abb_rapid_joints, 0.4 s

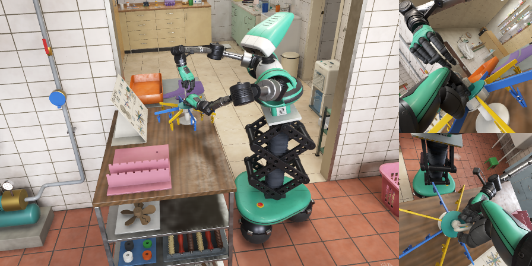R joints 114 14 -85 65 115 -102 -80, 528 -19 213, 24 -25 -94, -68 64 -34, 30, tips 15 24 124, 24 69 125, 6 70 125, -9 40 66, -21 39 60. L joints -54 131 42 123 120 29 -26, 513 8 115, 44 -57 -69, -42 55 -73, 0, tips 21 -44 80, 18 -44 123, 6 -44 74, -10 -40 66, -22 -39 60. Torso joints 191. Base. Camera 426 1740 907, 2 -87 -49, -100 0 -4
T_ROB_R: MoveAbsJ [114.2,13.9,-84.7,64.7,115.5,-101.5,-80.3], vmax, fine, tool0;
T_ROB_R: g_MoveTo 30.2;
T_ROB_R: Set_thumb [15.0,24.2,124.0];
T_ROB_R: Set_index [23.5,69.3,124.9];
T_ROB_R: Set_middle [6.2,69.6,125.2];
T_ROB_R: Set_ring [-9.5,40.4,66.0];
T_ROB_R: Set_little [-21.5,39.1,59.5];
T_ROB_L: MoveAbsJ [-54.1,131.1,41.8,122.6,119.8,29.5,-25.8], vmax, fine, tool0;
T_ROB_L: g_MoveTo 0.0;
T_ROB_L: Set_thumb [20.7,-43.8,80.3];
T_ROB_L: Set_index [17.9,-43.9,122.8];
T_ROB_L: Set_middle [5.8,-43.7,74.3];
T_ROB_L: Set_ring [-9.9,-40.0,66.4];
T_ROB_L: Set_little [-22.1,-38.6,59.7];
Set_torso [191.2];
Set_base [0.0,0.0,0.0];

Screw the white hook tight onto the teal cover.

T_ROB_R: MoveAbsJ [118.1,20.2,-89.6,73.8,112.6,-86.3,-30.5], vmax, fine, tool0;
T_ROB_R: g_MoveTo 30.6;
T_ROB_R: Set_thumb [15.2,23.9,124.1];
T_ROB_R: Set_index [23.5,69.4,124.9];
T_ROB_R: Set_middle [6.2,69.8,125.2];
T_ROB_R: Set_ring [-9.5,40.4,66.1];
T_ROB_R: Set_little [-21.4,39.1,59.6];
T_ROB_L: MoveAbsJ [-54.5,131.6,41.6,122.2,120.0,29.3,-25.9], vmax, fine, tool0;
T_ROB_L: Set_thumb [20.6,-44.3,80.2];
T_ROB_L: Set_index [19.8,-34.4,118.1];
T_ROB_L: Set_middle [5.9,-43.1,74.5];
T_ROB_L: Set_ring [-9.9,-40.0,66.3];
Set_torso [189.0];
